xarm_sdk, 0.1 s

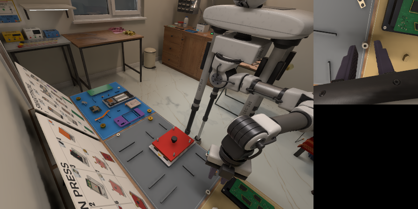R 641 243 79, -1 0 -100, -38 92 0, 29. Base. Camera 975 260 556, -57 -55 -61, -73 68 7
arm.set_servo_cartesian([641.4, 242.6, 78.8, 179.9, -0.5, -157.7])
arm.set_gripper_position(223)
base.move(0.0, 0.0, 0.0)

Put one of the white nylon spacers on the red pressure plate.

arm.set_servo_cartesian([662.9, 245.2, 58.9, 179.5, -0.1, -169.6])
base.move(0.0, -0.2, 0.0)
